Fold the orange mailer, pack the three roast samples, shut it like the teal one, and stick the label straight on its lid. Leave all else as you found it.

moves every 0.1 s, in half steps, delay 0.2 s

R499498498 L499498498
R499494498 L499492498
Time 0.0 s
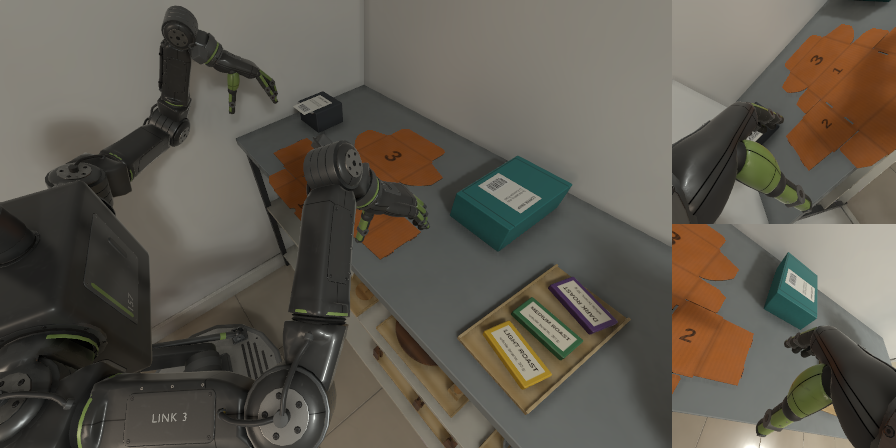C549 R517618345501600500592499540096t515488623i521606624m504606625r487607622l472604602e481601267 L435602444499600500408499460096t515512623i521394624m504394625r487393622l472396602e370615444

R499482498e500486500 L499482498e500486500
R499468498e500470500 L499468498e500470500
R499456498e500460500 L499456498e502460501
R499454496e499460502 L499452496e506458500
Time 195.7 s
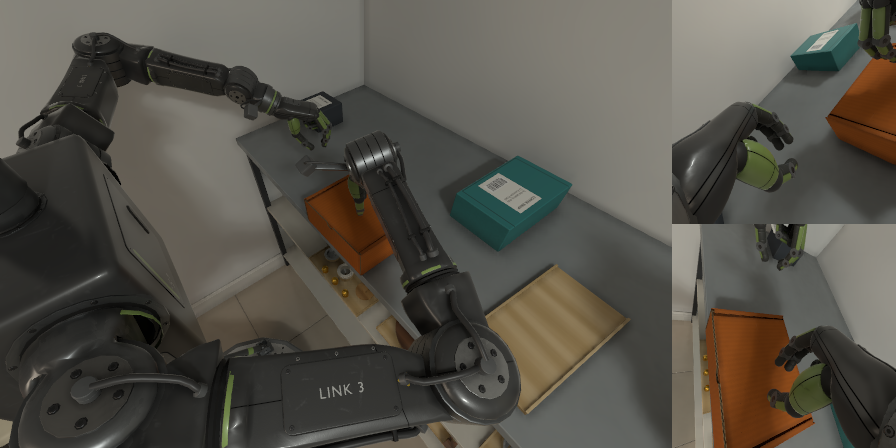C549 R505622366500600500499500600030t515524625i524568626m506570625r490541566l479539559e525589272 L476619421527596496405526482023t515471623i524433624m506433624r490460565l479461559e367562424

R549492486502444499500t501512497i499494498m500493498r500500498l501500498 L453480554508460492500
R546492490500450500500t500496501i501503501m500500501r500500501l500500501 L452490578511466490500
R536494491500458500500m500502501l500500501 L454496595511470490500
R518494494501476498500t499493502 L454498602513474491500
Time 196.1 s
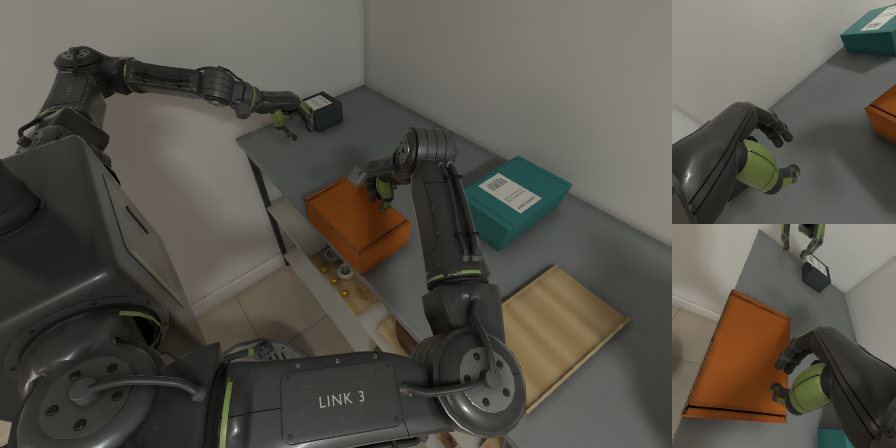C549 R516620364500600500461500592015t516533623i523563624m506564624r490540564l479539558e526589270 L465614430531594511417533455031t515476624i524430625m506430625r490460566l479461559e355567421

Ri500501500 L454498602513474491500
L454498604513474491500
R501498496500500500500 L456498604513474491500
L456500602513474491500
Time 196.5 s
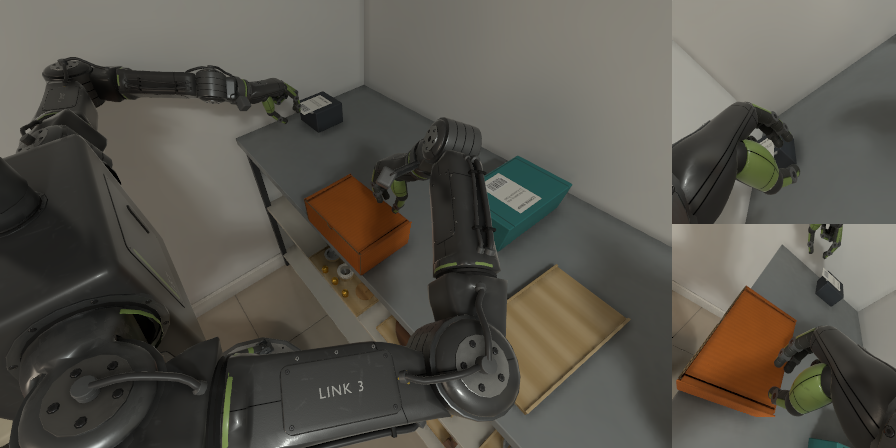C549 R520619363500600500448500585026t515526625i524567626m506567625r490541566l479539560e525588273 L455614454534590526431543442031t515476624i524430625m506430625r490460566l479461559e347572418

L461500593513478491500
R499498498 L475498553508488494500
L492496514
hold
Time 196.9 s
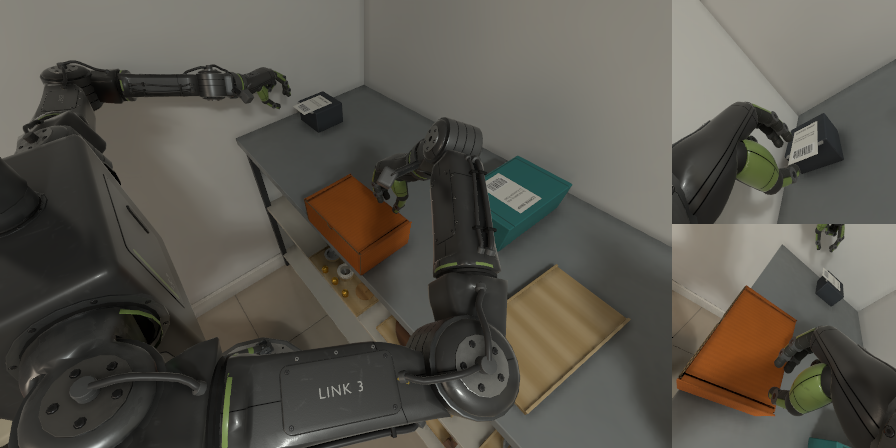C549 R520619363500600500448500585026t515526625i524567625m506568625r490541566l479539560e525588273 L447615476534585540445552435031t515476624i524430625m506430625r490460566l479461559e345573417

hold
hold
hold
hold
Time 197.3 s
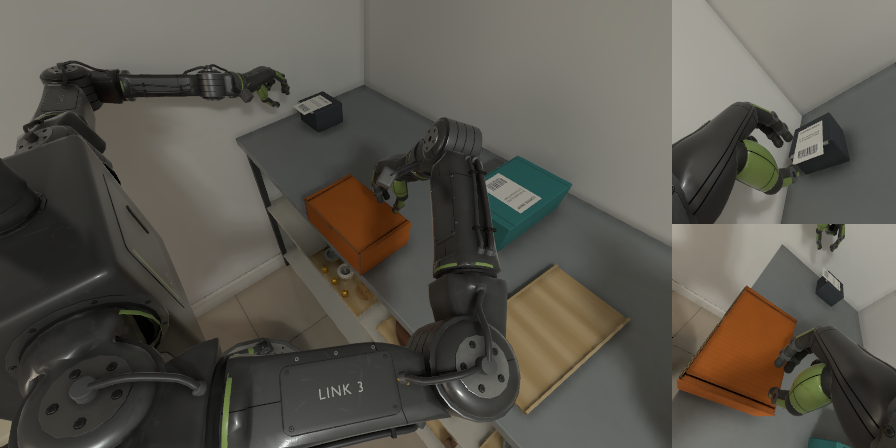C549 R520619363500600500448500585026t515526625i524567625m506568625r490541566l479539560e525588273 L447614477534585540445553435031t515476624i524430625m506430625r490460566l479461559e345573417

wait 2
L501498496
Re498500501 Le502510501
L499498498500498500500
hold
Re498500501 Le500508500
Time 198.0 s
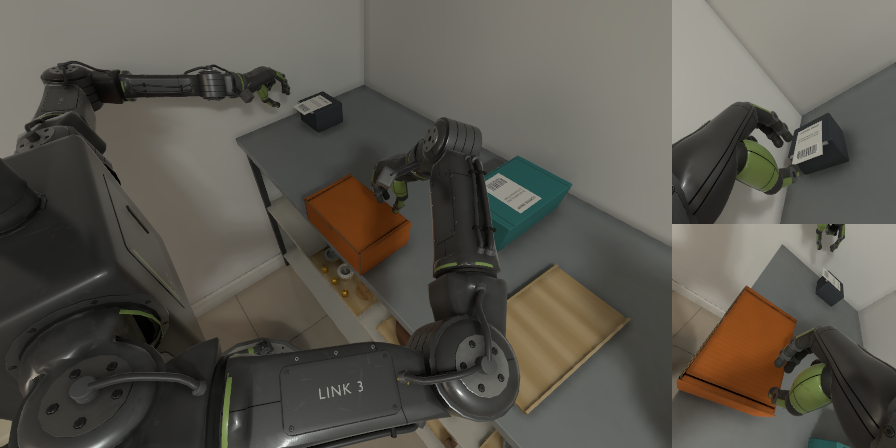C549 R520619363500600500448500585026t515526625i524567625m506568625r490541566l479539560e525588273 L447614477534585540445553435031t515476624i524430625m506430625r490460566l479461559e345574417

hold
hold
Re498500501 Le500508500
hold
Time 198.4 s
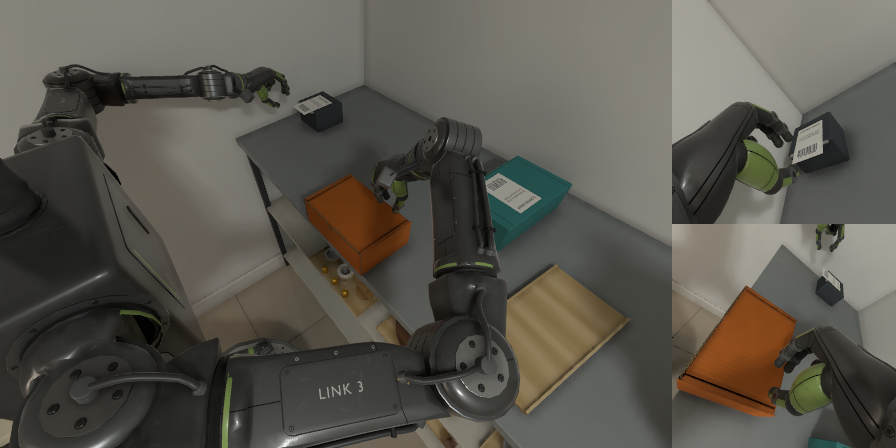C549 R520619363500600500448500585026t515526625i524567625m506568625r490541566l479539560e525588273 L446615477534585540445552435031t515476624i524430625m506430625r490460566l479461559e345575417

hold
Re498500501 Le500512500
hold
hold
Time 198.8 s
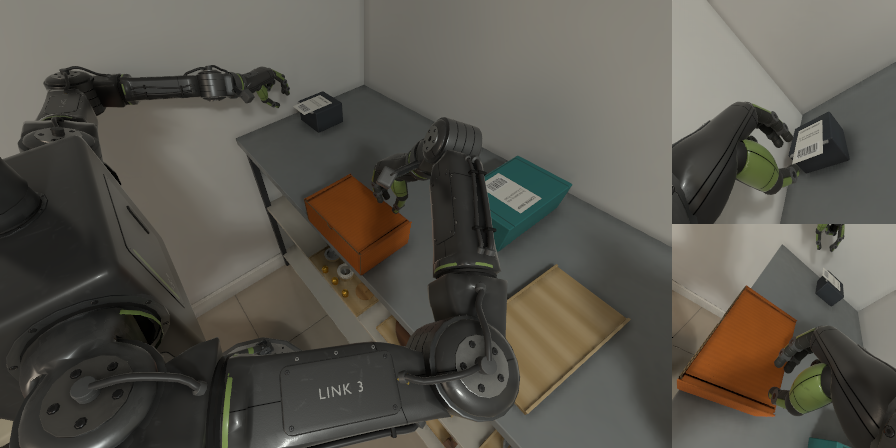C549 R520619363500600500448500585026t515526625i524567625m506568625r490541566l479539560e525589273 L446614477534585541445553435031t515476624i524430625m506430625r490460566l479461559e345576417

Re499500504 L499496498e501512498
Le499514498
Le502514499
Le501516498
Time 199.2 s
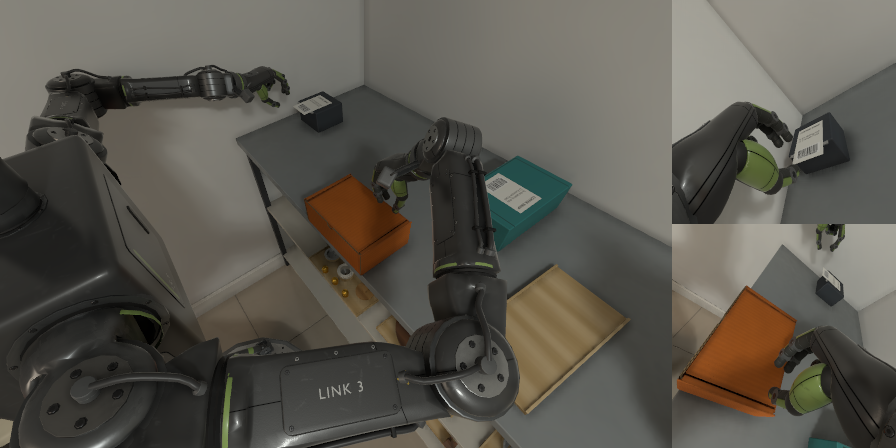C549 R520619363500600500448500585026t515526625i524567625m506568625r490541566l479539560e525589273 L447614477534585541445553435031t515476624i524430625m506430625r490460566l479461559e345578416

Le501520498
L499498498e502520499
Le499526496
Le501528496
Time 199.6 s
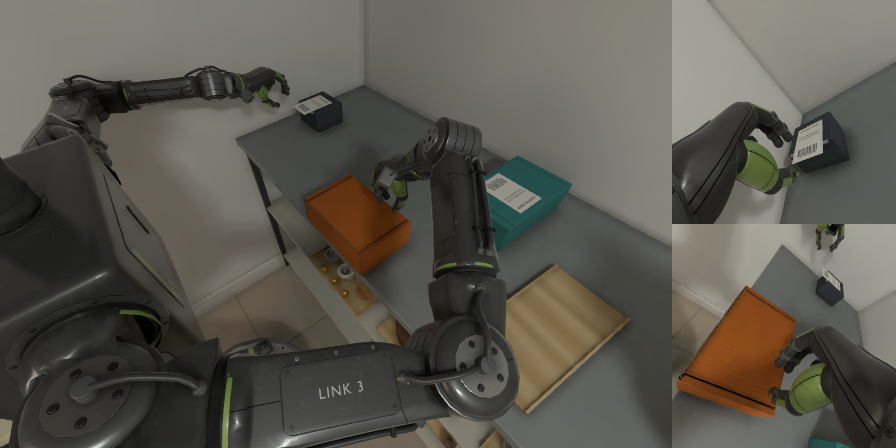C549 R520620363500600500448500585026t515526625i524567625m506568625r490541566l479539560e525589273 L447615477534585541445553435031t515476624i524430625m506430625r490460566l479461559e345581416

L498500499501500498500e502536494
L500516506511504489500e497550487
L500540515525510478500e493584471
L499554520531514471500
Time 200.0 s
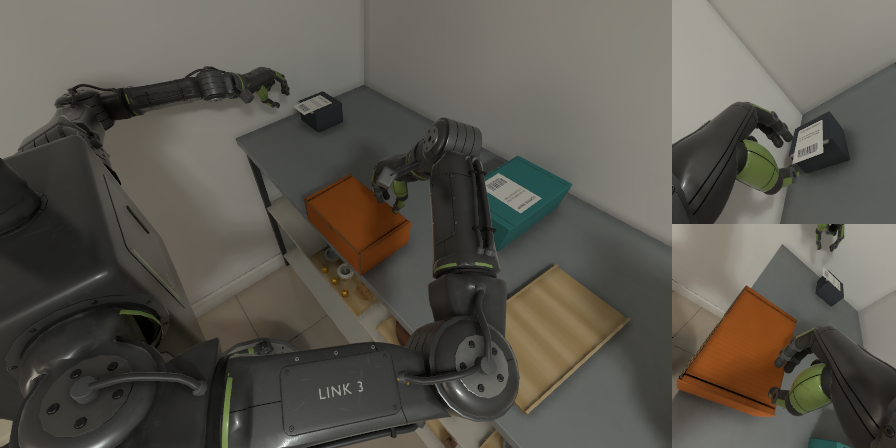C549 R520620363500600500448500585026t515526625i524567625m506568625r490541566l479539560e525589273 L447615477534585540445553435031t515476624i524430625m506430625r490460566l479461559e344587415

L496560522531514469500
L499556520530512473500
L505552520527512476500
L515536521520510480500
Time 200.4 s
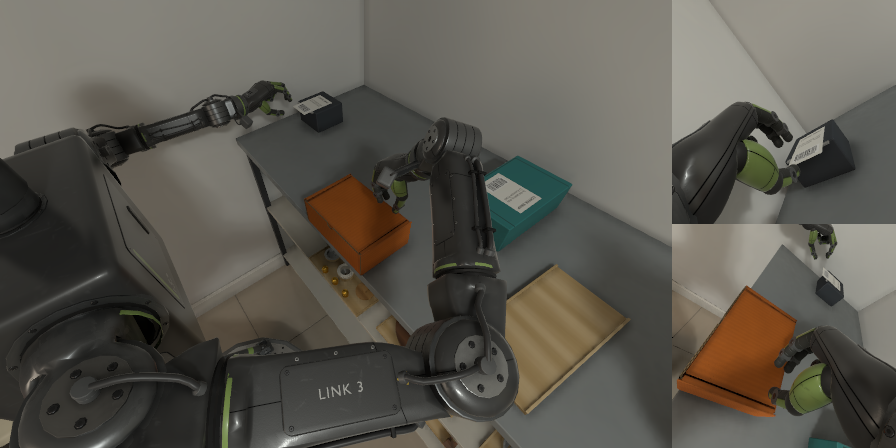C549 R520619363500600500448500585026t515526625i524567625m506568625r490541566l479539560e525589273 L447624482554567552453575453031t515476624i524430625m506430625r490460566l479461559e345612405

L522522520511510489500
L523508521506508493500
L523504521503508497500
L523502521503508497500
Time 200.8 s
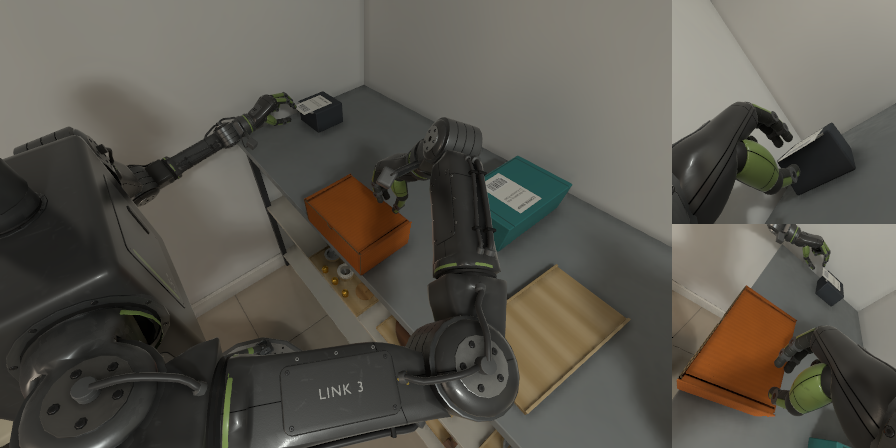C549 R520619363500600500448500585026t515526625i524567625m506568625r490541566l479539560e525589273 L450633488566550555462587468031t515476624i524430625m506430625r490460566l479461559e359629398

L523500521502506499500
L517500513501504498500
hold
L499496498500500500500
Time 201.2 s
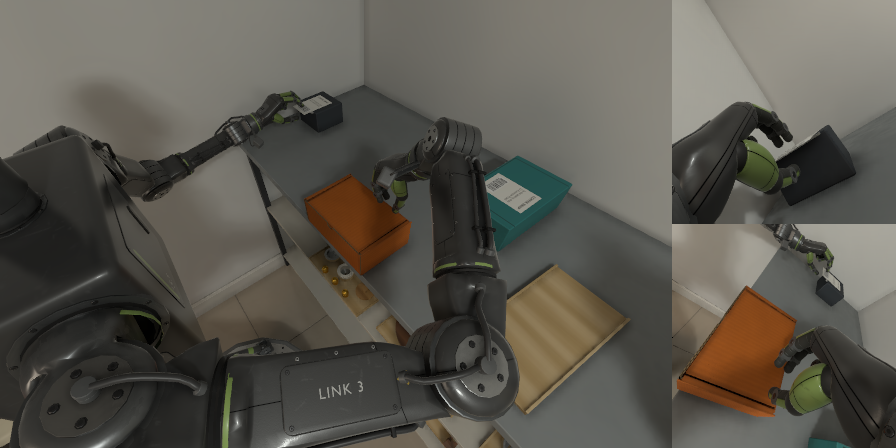C549 R520619363500600500448500585026t515526625i524567625m506568625r490541566l479539560e525589273 L456634493571547553462588472031t515476624i524430625m506430625r490460566l479461559e367628402

hold
hold
hold
Lt500495500i500504500m500504500
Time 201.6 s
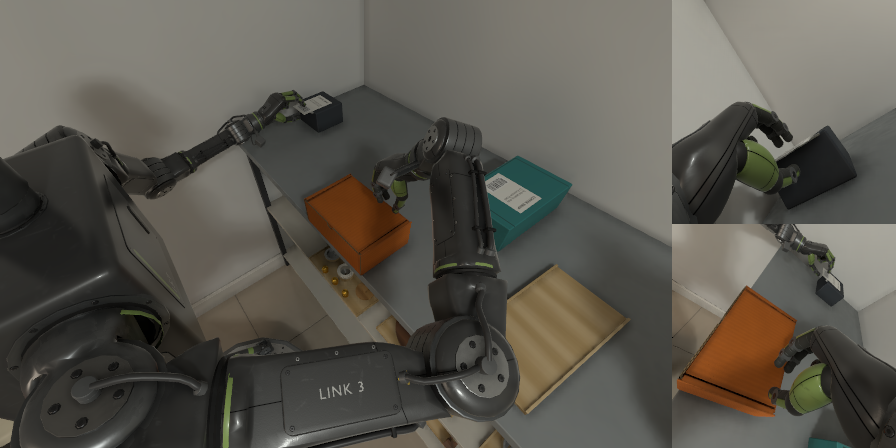C549 R520619363500600500448500585026t515526625i524567625m506568625r490541566l479539560e525589273 L457634494571547552462588472031t515476624i524430625m506430625r490460566l479461559e368628403

hold
Li500504500
Lt500496500i500504500m500504500
Li500504500
Lt500497500i500504500m500504500
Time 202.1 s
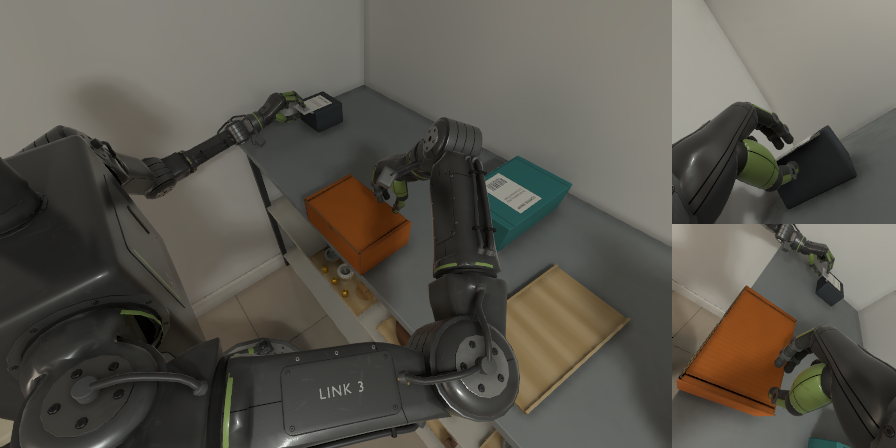C549 R520619363500600500448500585026t515526625i524567625m506568625r490541566l479539560e525589273 L457634494571547552462588472023t515471624i524434625m506433625r490460566l479461559e368628403

Lt500497500i500504500m500504500
Lt500496500i500504500
Li500504500m500504500
Lt500496500i500504500m500504500
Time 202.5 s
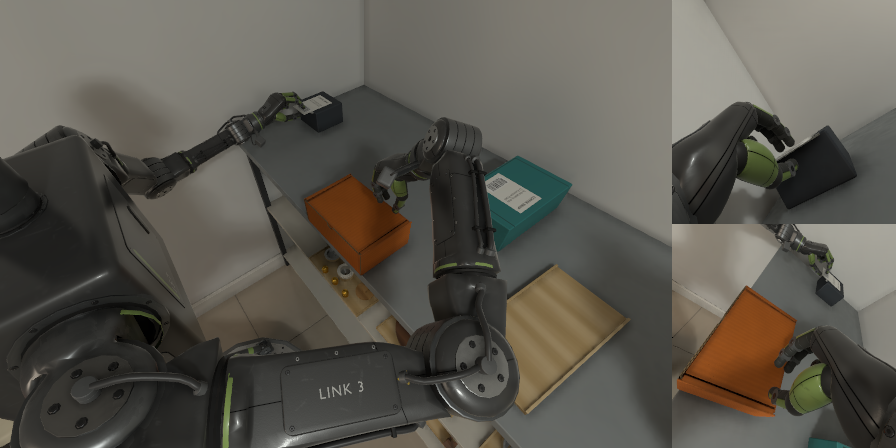C549 R520619363500600500448500585026t515526625i524567625m506568625r490541566l479539560e525589273 L457634494571547552462588472015t515468624i524439625m506438625r490460566l479461559e368628403

Lt500496500i500504500m500504500
Lt500496500i500505500m501504500
Lt500496500i500499500m501504500
Lt500496500m500504500
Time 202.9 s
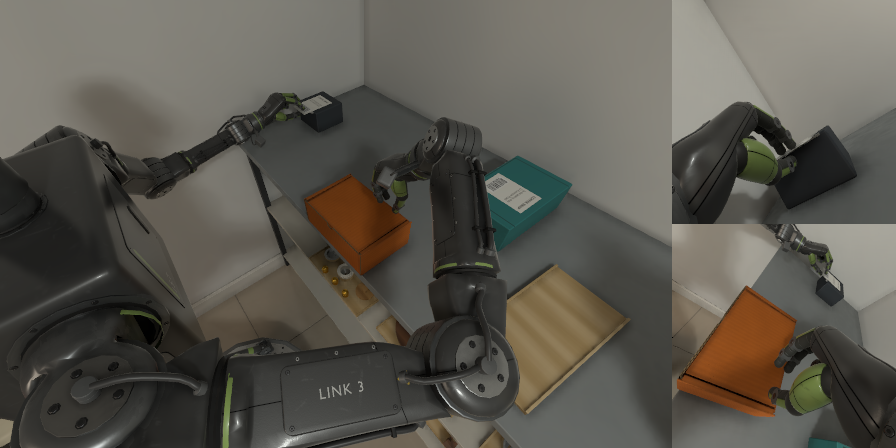C549 R520619363500600500448500585026t515526625i524567625m506568625r490541566l479539560e525589273 L457634494571547552462588472005t515463624i524443625m506443625r490460566l479461559e368628403

Lt500496500m500499500
Lt500498499i500504499m499502499
Lt501494498i499506499m499504498r500499498l500500498
Lt501490496i499508498m499508497r500500497l501500497
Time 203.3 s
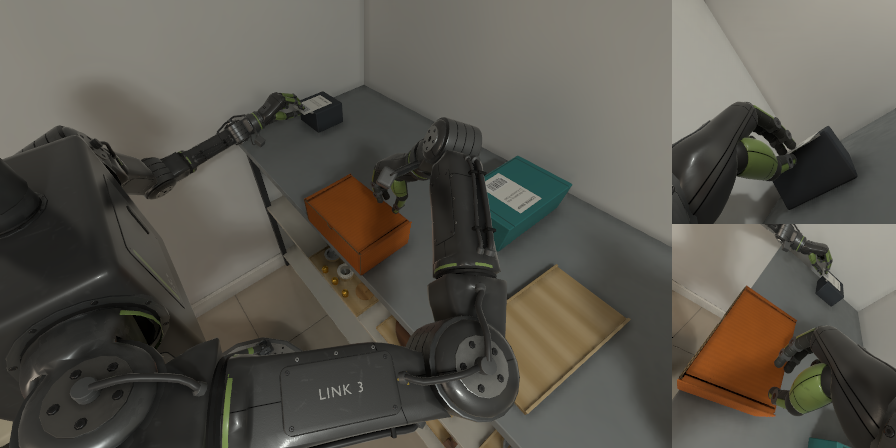C549 R520619363500600500448500585026t515526625i524567625m506568625r490541566l479539560e525589273 L457634493571547552462588472002t515460625i524442625m507444626r490460566l479461559e368628403

Lm500507497
Li499505498r500500497l501499497
Lr500500497
Ll500500498
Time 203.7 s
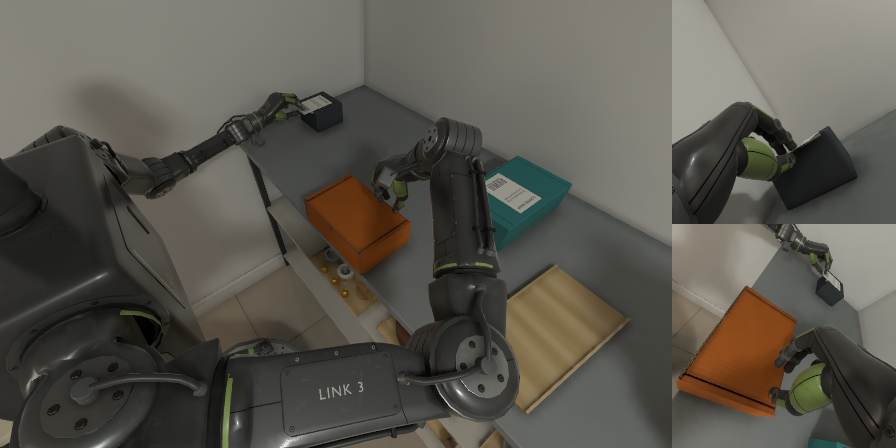C549 R520619363500600500448500585026t515526625i524567625m506568625r490541566l479539560e525589273 L457633494571547552462588472000t515459624i524445625m506445625r490460563l479461557e368628403

Lr500500497l500500498
Ll500500498
L501498496
L501492496r500499498l500499498
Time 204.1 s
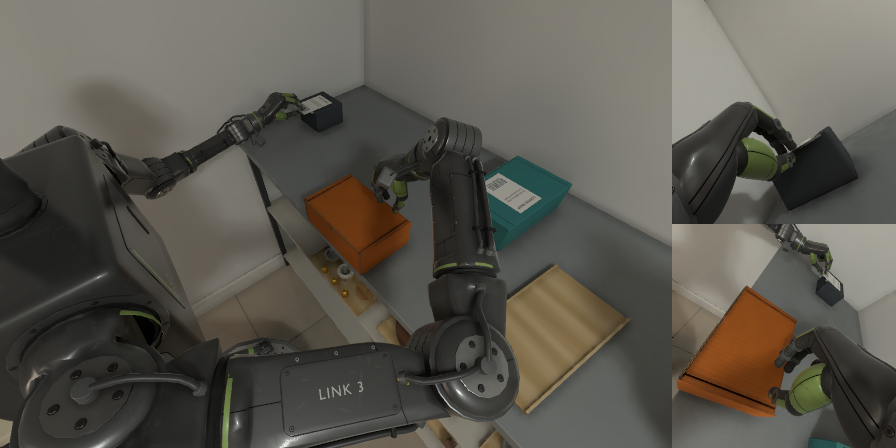C549 R520619363500600500448500585026t515526625i524567625m506568625r490541566l479539560e525589273 L457633494571547552463589472000t515459624i524445625m507444625r490460560l479460554e368628403

L501480498
L501464498
L499448498i499506498r499499499l500499499
L497434495
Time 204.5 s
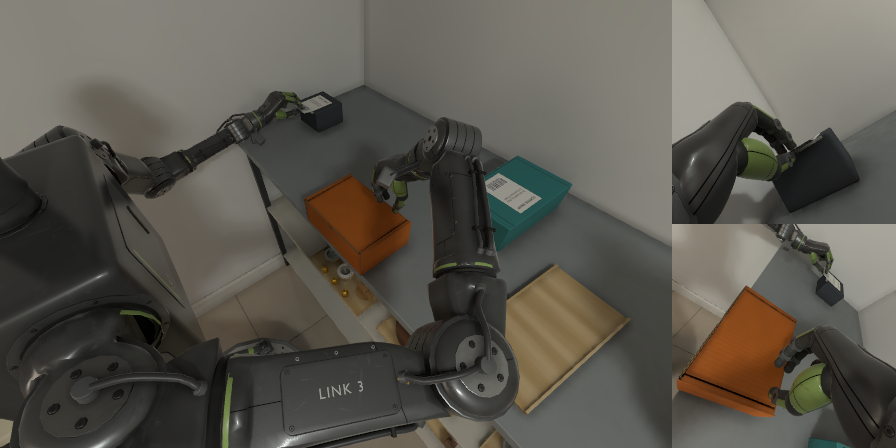C549 R520619363500600500448500585026t515526625i524567625m506568625r490541566l479539560e525589273 L457632494571547552462588472000t515458624i524446625m507446625r491459557l479459552e367627403

L497426495
L499418498r500498499
L501428498
L501458498
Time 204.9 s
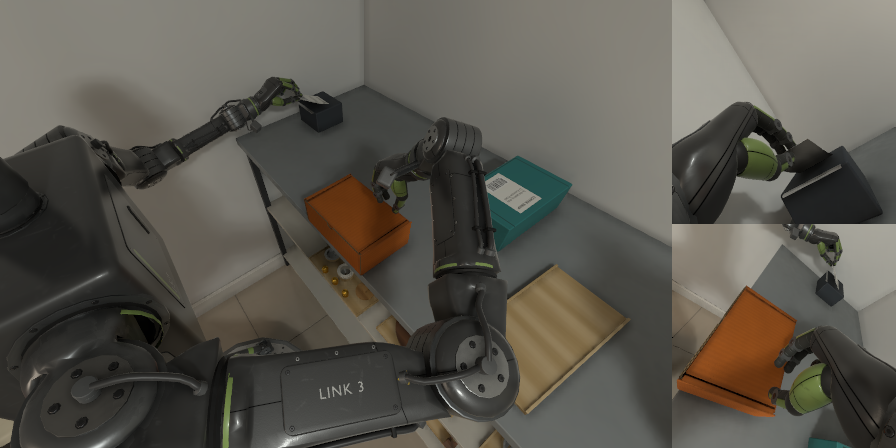C549 R520619363500600500448500585026t515526625i524567625m506568625r490541566l479539560e525589273 L457619493571547552462588472000t515458624i524447625m507446625r490458557l478458551e362621407

hold
hold
hold
L516496448
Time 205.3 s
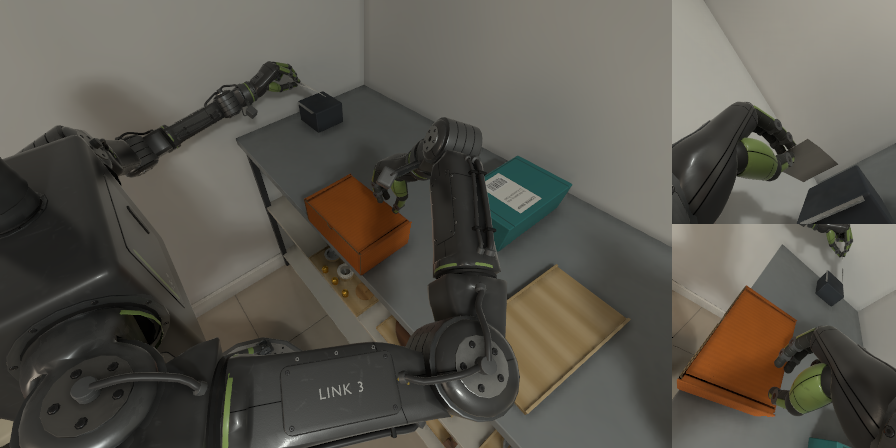C549 R520619363500600500448500585026t515526625i524567625m506568625r490541566l479539560e525589273 L457610494571547552462588472000t515458624i524447625m507446625r490457556l478458551e359615410

L531494399
L536494379
L538492382502498499500
L538494382e501538465
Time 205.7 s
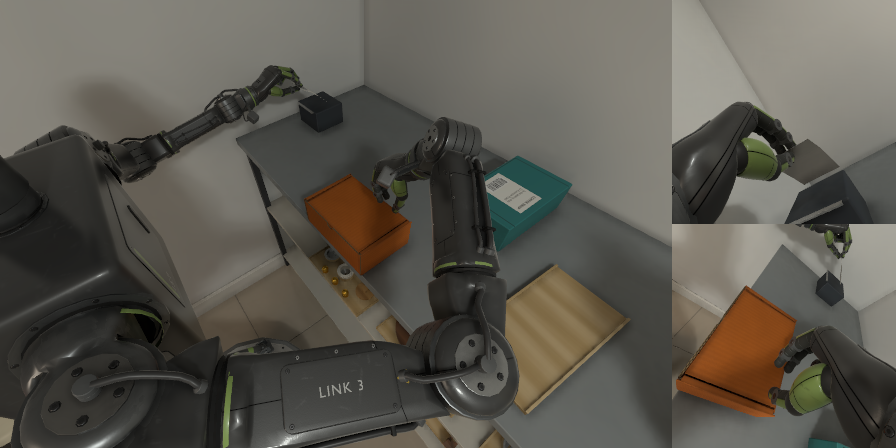C549 R520619363500600500448500585026t515526625i524567625m506568625r490541566l479539560e525589273 L460610483571547552462588472000t515458624i524447625m507446625r490457556l478458551e357619407

L537494384e504532470
L537494384500500500500
L538496382
L538494382500500500500
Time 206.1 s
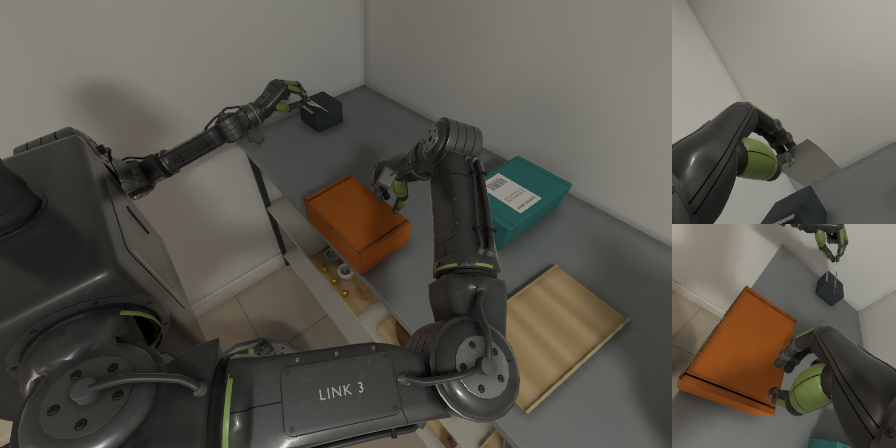C549 R520619363500600500448500585026t515526625i524567625m506568625r490541566l479539560e525589273 L468609457571547553463588472000t515458624i524447625m507446625r490457556l478458551e356627398

L540494382
L539494384500500500500e547542457
L537496384e552542452
L537496384501500498500e559544443
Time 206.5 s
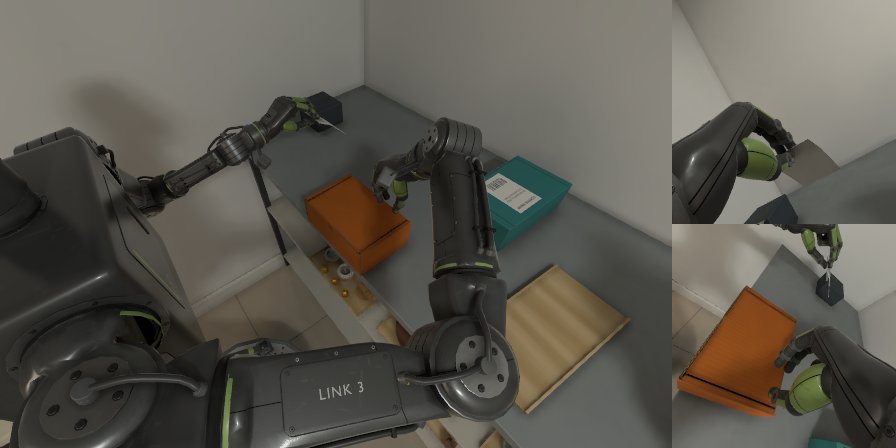C549 R520619363500600500448500585026t515526625i524567625m506568625r490541566l479539560e525589273 L476609432570547553462588472000t515458624i524447625m507446625r490457556l478458551e363637390

L537496384e563542434
L538494382500498500500e563536426
L537496384
L537496386e557518441
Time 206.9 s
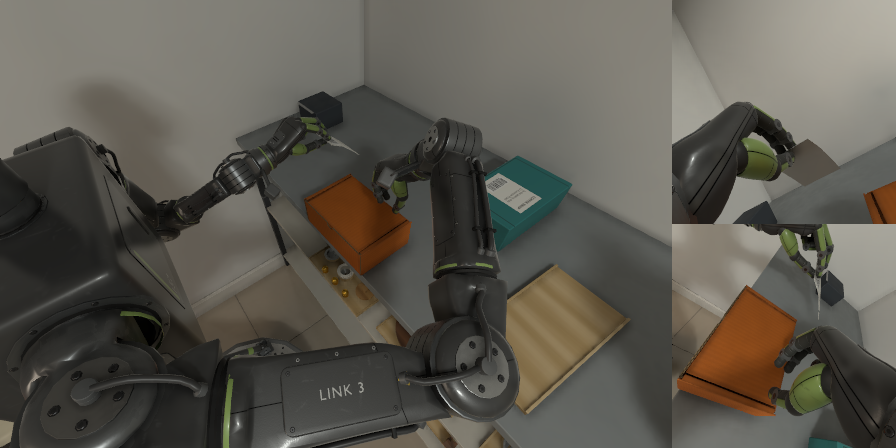C549 R520620363500600500448500585026t515526625i524567625m506568625r490541566l479539560e525589273 L484609406570547554463588472000t515458624i524447625m507446625r490457556l478458551e375647377

L536500389e554504483
L529508408e544496507
L518520430e526500496
L508534455e500504485
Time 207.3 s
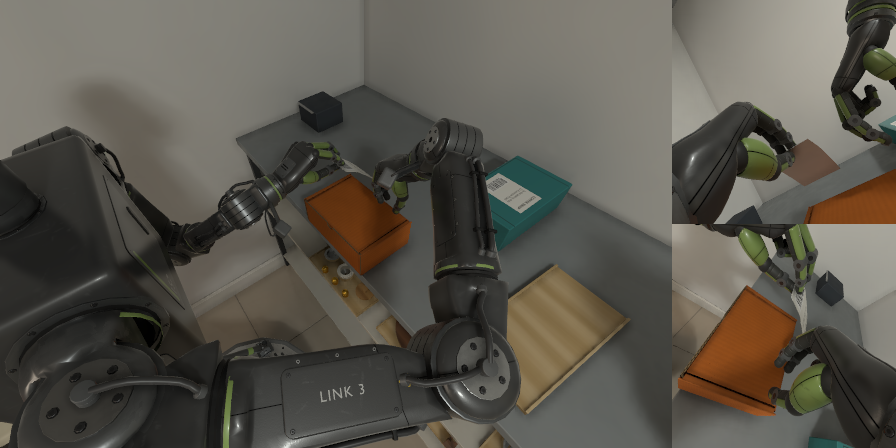C549 R520619363500600500448500585026t515526625i524567625m506568625r490541566l479539560e525589273 L492608381569547555463588471000t515458624i524447625m507446625r490457556l478458551e388651364

L497542472e481504487
L488544482
L483544487
L482540489
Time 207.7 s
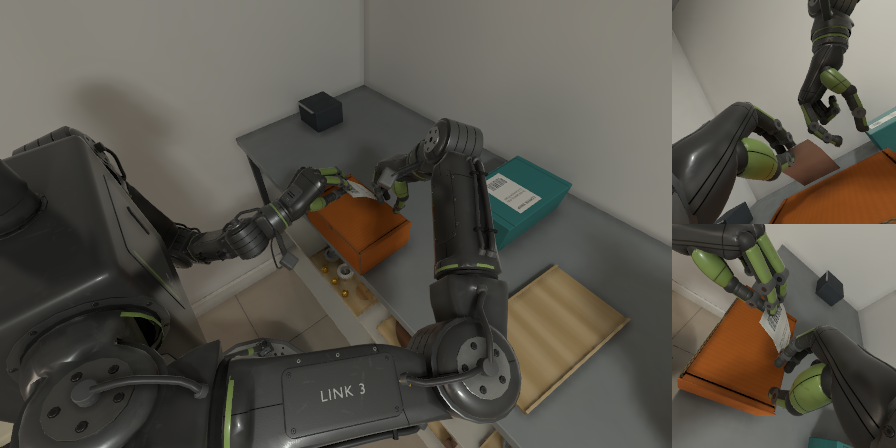C549 R520619363500600500448500585026t515526625i524567625m506568625r490541566l479539560e525589273 L495615370569547555463588471000t515458624i524447625m507446625r490457556l478458551e389651362

L482536489
L487522493
hold
hold
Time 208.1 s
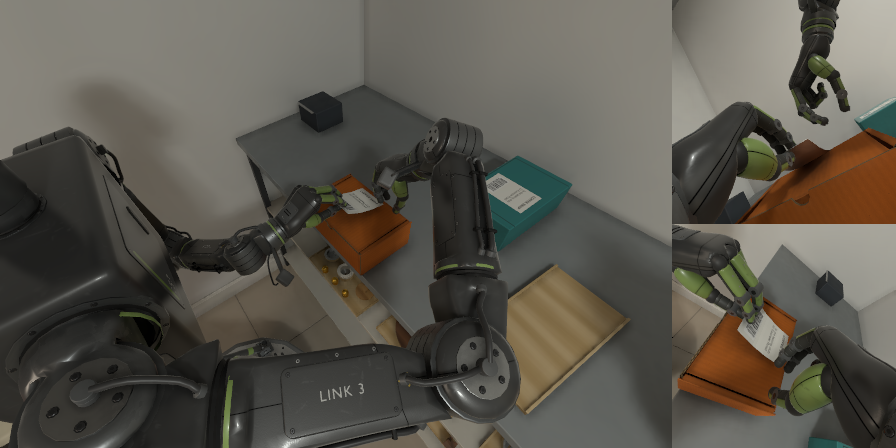C549 R520619363500600500448500585026t515526625i524567625m506568625r490541566l479539560e525589273 L491624367570547555463588471000t515458624i524447625m507446625r490457556l478458551e381651361

hold
hold
Lt500493497
L498498501
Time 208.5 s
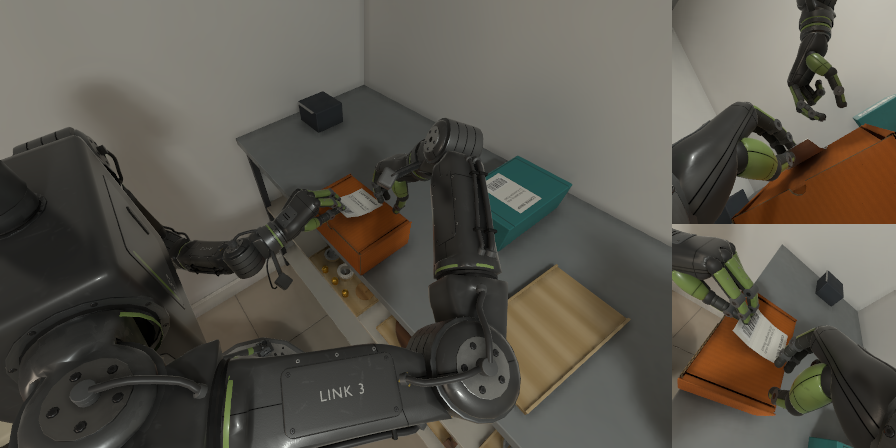C549 R520619363500600500448500585026t515526625i524567625m506568625r490541566l479539560e525589273 L491626367569547554463588471000t515458624i524447625m507446625r490457556l478458551e381651361

hold
hold
hold
R475506518 L500498494
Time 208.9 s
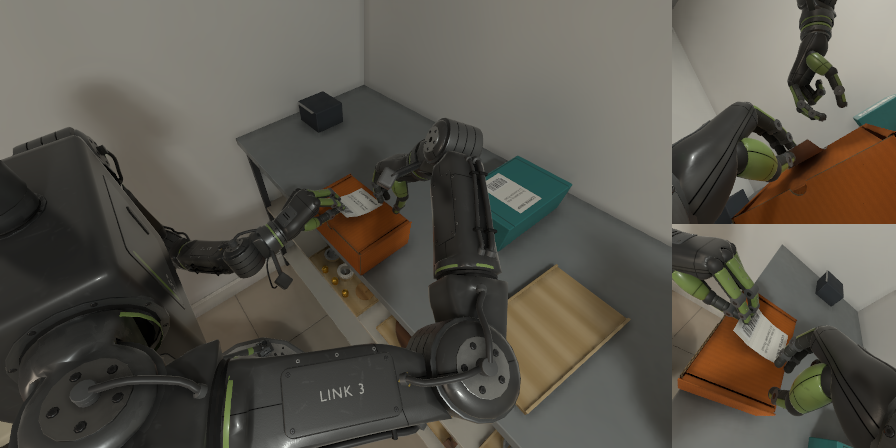C549 R520619363500600500448500585026t515526625i524567625m506568625r490541566l479539560e525589273 L491626367569547554463588471000t515458623i524447625m506447625r490457556l478458551e381651361

R450516539 L501498488
R440520546e490504539 L501498490
R443516543 L501498496500502500500
R464508526 L501498498
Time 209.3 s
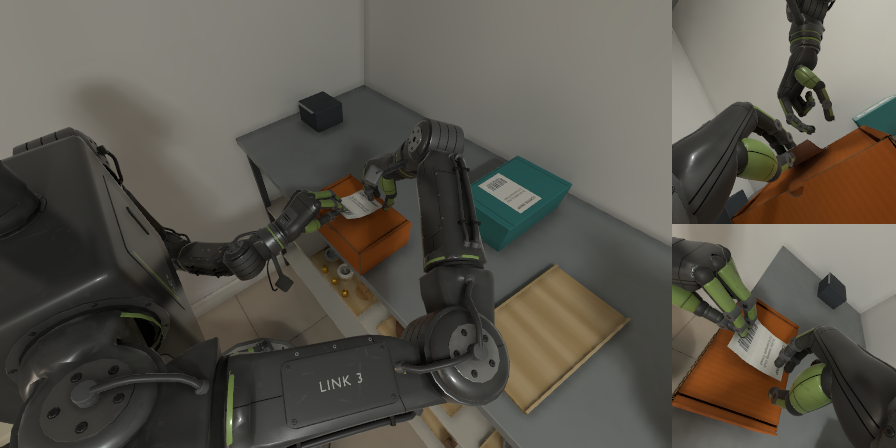C549 R513622368500600500448500585026t515526625i524567625m506568625r490541566l479539560e524590277 L491626366569547555463588471000t515458623i524447625m506447625r490457556l478458551e381652360

hold
hold
hold
hold
